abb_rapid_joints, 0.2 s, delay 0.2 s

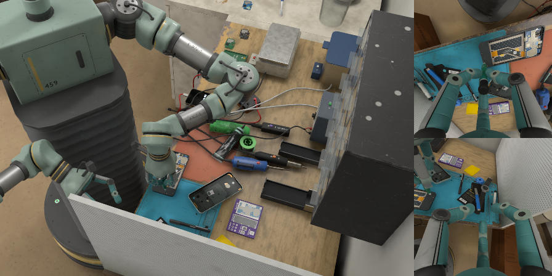R joints 78 31 -126 142 15 -94 -131, 411 -30 141, 71 50 -50, 49 -86 -15, 36, tips 0 -26 146, 23 13 147, -22 12 146. L joints 72 38 -90 125 106 -108 90, 378 144 94, 0 0 -100, -85 53 0, 6, tips 0 14 146, 9 -4 146, -8 -3 146. Torso joints 376. Base. Camera 1015 -79 1259, -50 29 -82, 48 87 1
T_ROB_R: MoveAbsJ [77.8,31.1,-126.5,142.2,15.0,-94.0,-130.6], vmax, fine, tool0;
T_ROB_R: g_MoveTo 35.5;
T_ROB_R: Set_thumb [0.0,-25.9,146.5];
T_ROB_R: Set_index [22.8,13.1,146.8];
T_ROB_R: Set_middle [-21.7,12.5,146.2];
T_ROB_L: MoveAbsJ [72.0,38.2,-90.2,125.1,106.3,-108.2,89.6], vmax, fine, tool0;
T_ROB_L: g_MoveTo 6.0;
T_ROB_L: Set_thumb [0.0,14.0,146.1];
T_ROB_L: Set_index [9.5,-4.5,146.5];
T_ROB_L: Set_middle [-7.9,-3.3,145.7];
Set_torso [376.4];
Set_base [0.0,0.0,0.0];

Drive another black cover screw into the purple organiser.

T_ROB_R: MoveAbsJ [77.9,31.1,-126.4,142.3,15.1,-94.0,-130.6], vmax, fine, tool0;
T_ROB_R: g_MoveTo 35.7;
T_ROB_R: Set_thumb [0.0,-25.4,146.1];
T_ROB_R: Set_index [22.3,13.2,146.2];
T_ROB_R: Set_middle [-21.9,12.5,146.2];
T_ROB_L: MoveAbsJ [75.9,38.6,-95.4,124.8,104.5,-102.4,147.6], vmax, fine, tool0;
T_ROB_L: g_MoveTo 34.2;
T_ROB_L: Set_thumb [0.0,-19.3,122.3];
T_ROB_L: Set_index [-21.3,18.6,117.7];
T_ROB_L: Set_middle [20.8,18.8,117.8];
Set_base [-0.1,0.1,0.0];
